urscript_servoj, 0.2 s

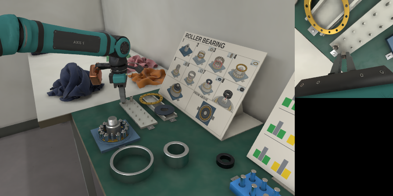R joints 2 18 90 0 71 -130, 828 -24 33, 0 0 -100, -78 -62 0, 15. Camera 194 -679 486, 69 57 -45, 61 -79 -6
servoj([0.0315, 0.3178, 1.5726, 0.0008, 1.2454, -2.2714])
rq_move(220)

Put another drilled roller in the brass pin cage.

servoj([0.0322, 0.3157, 1.5659, 0.0009, 1.2544, -2.2721])
rq_move(235)
